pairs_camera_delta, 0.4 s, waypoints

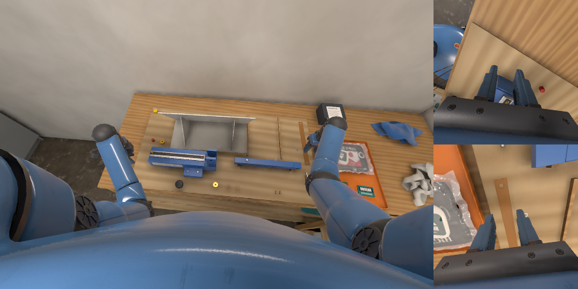R 481 27 935, 0 46 89, -100 -6 3, 39. L -404 65 855, 0 46 89, -26 -86 45, 31. Base. Camera 1711, 0 -46 -89

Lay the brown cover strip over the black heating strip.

R: position x=+0 y=+22 z=+42 | base forward=+0 left=+0 turn_left=+0.0
